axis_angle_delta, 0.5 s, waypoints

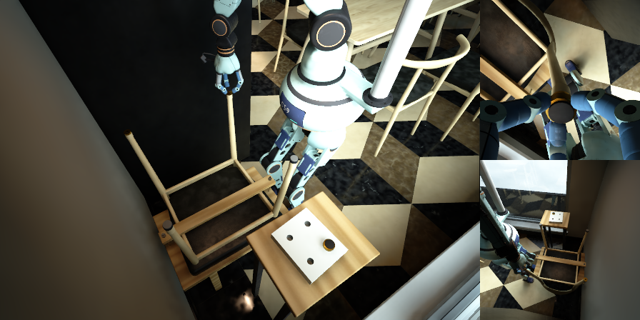R 244 -192 112, 0 0 -100, -96 -27 0, 25, tips 0 -19 146, 18 11 145, -20 9 146. Base. Camera 619 564 740, -29 -53 -79, -86 51 -2

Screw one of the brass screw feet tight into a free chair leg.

position: 0.0 -0.2 -0.1; rotation: 0.00 -0.01 -1.00 53.7; gripper: 1.0; thumb: 0.1 1.4 -0.7; index: -1.6 -0.8 -0.8; middle: 1.9 -0.7 -0.9
base: 0.0 0.0 0.0
